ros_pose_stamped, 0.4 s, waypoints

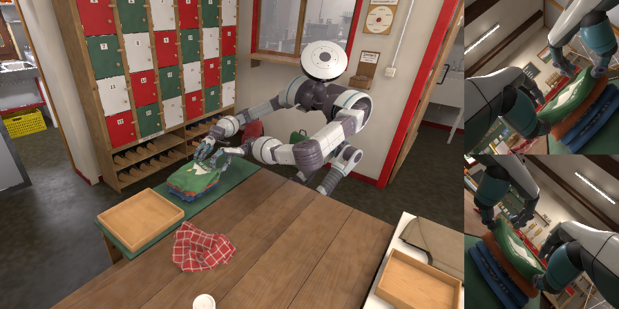R 833 -183 114, 70 29 -65, 42 56 71, 38, tips 22 29 153, 30 86 154, 6 87 154. L 786 -52 116, 73 23 -65, -68 11 -73, 38, tips 21 -29 153, 30 -87 154, 6 -87 154. Base. Camera 1321 1016 902, -44 -74 -51, -87 50 2
right_pose: {position: {x: 0.8331, y: -0.1830, z: 0.1138}, orientation: {x: 0.359, y: 0.834, z: 0.300, w: 0.291}}
right_gripper: {position: 0.0375}
right_thumb: {thumb_x: 0.0217, thumb_y: 0.0290, thumb_z: 0.1530}
right_index: {index_x: 0.0298, index_y: 0.0864, index_z: 0.1545}
right_middle: {middle_x: 0.0058, middle_y: 0.0874, middle_z: 0.1542}
left_pose: {position: {x: 0.7863, y: -0.0524, z: 0.1161}, orientation: {x: -0.640, y: 0.642, z: -0.194, w: 0.374}}
left_gripper: {position: 0.0381}
left_thumb: {thumb_x: 0.0213, thumb_y: -0.0286, thumb_z: 0.1531}
left_index: {index_x: 0.0297, index_y: -0.0869, index_z: 0.1544}
left_middle: {middle_x: 0.0060, middle_y: -0.0873, middle_z: 0.1543}
base: {forward: 0.0000, left: 0.0000, turn_left: 0.000}

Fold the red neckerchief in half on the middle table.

right_pose: {position: {x: 0.8028, y: -0.2101, z: 0.1605}, orientation: {x: 0.382, y: 0.873, z: 0.221, w: 0.208}}
right_gripper: {position: 0.0373}
right_thumb: {thumb_x: 0.0214, thumb_y: 0.0285, thumb_z: 0.1531}
right_index: {index_x: 0.0299, index_y: 0.0864, index_z: 0.1545}
right_middle: {middle_x: 0.0058, middle_y: 0.0873, middle_z: 0.1542}
left_pose: {position: {x: 0.7435, y: -0.0561, z: 0.1624}, orientation: {x: -0.672, y: 0.673, z: -0.145, w: 0.273}}
left_gripper: {position: 0.0383}
left_thumb: {thumb_x: 0.0213, thumb_y: -0.0288, thumb_z: 0.1531}
left_middle: {middle_x: 0.0061, middle_y: -0.0881, middle_z: 0.1549}
